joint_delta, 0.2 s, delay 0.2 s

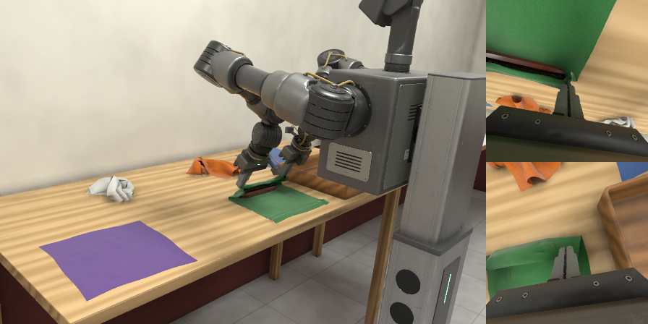R joints 101 11 -122 126 -72 -33 27, 481 -133 865, 47 -1 -88, -3 -100 0, 2. L joints 103 3 -122 120 -67 -30 24, 491 75 864, 47 -2 -88, 3 100 0, 2. Torso joints 703. Base. Camera -481 1079 1346, 67 -69 -28, -70 -71 7

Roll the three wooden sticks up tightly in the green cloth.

R481398392516467368667498 L465430438518438371636498 B500500500
